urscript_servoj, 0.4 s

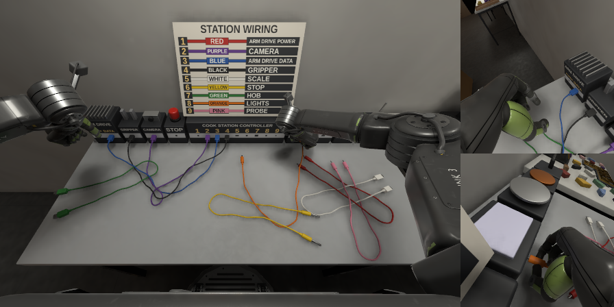R joints 82 28 -109 72 -126 86 -30, 601 -281 859, 29 0 -96, 0 -100 0, 0, tips 17 36 105, 18 57 108, 6 45 63, -10 42 56, -22 42 51. L joints 98 71 -99 116 -129 98 -44, 476 415 1028, 36 -4 -93, -8 -100 1, 16, tips 15 -25 124, 15 -69 125, 7 -44 74, -10 -40 65, -21 -39 59. Torso joints 449. Base. Head 0 51. Camera 99 2 1411, 62 0 -78, 0 -100 0
servoj([1.4315, 0.4935, -1.9016, 1.2557, -2.1986, 1.4987, -0.5283]) # right
rq_move(255) # right
set_thumb([0.017, 0.036, 0.105]) # right
set_index([0.018, 0.057, 0.108]) # right
set_middle([0.006, 0.045, 0.063]) # right
set_ring([-0.010, 0.042, 0.056]) # right
set_little([-0.022, 0.042, 0.051]) # right
servoj([1.7075, 1.2371, -1.7307, 2.0321, -2.2439, 1.7053, -0.7639]) # left
rq_move(213) # left
set_thumb([0.015, -0.025, 0.124]) # left
set_index([0.015, -0.069, 0.125]) # left
set_middle([0.007, -0.044, 0.074]) # left
set_ring([-0.010, -0.040, 0.065]) # left
set_little([-0.021, -0.039, 0.059]) # left
set_torso([0.449])
set_base([0.000, 0.000, 0.0000])
set_head([0.0015, 0.8970])

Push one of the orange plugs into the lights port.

servoj([1.4273, 0.4773, -1.8974, 1.2222, -2.1960, 1.4982, -0.5263]) # right
set_thumb([0.020, 0.050, 0.098]) # right
set_index([0.022, 0.041, 0.098]) # right
set_little([-0.021, 0.041, 0.051]) # right
servoj([1.7063, 1.2337, -1.7312, 2.0268, -2.2437, 1.7034, -0.7650]) # left
set_middle([0.007, -0.044, 0.073]) # left
set_base([0.000, 0.000, -0.0003])
